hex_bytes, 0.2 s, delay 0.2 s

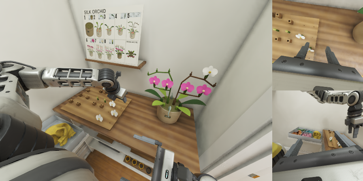R -15 342 115, -94 -2 34, 31 -42 85, 110. L -94 350 416, 10 89 45, 89 12 -44, 56. Base. Head 33 35. Camera 521, 0 57 82, 100 0 0

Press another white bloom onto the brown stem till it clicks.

80080080080080080000078867A9858327F58597DB800800800800800
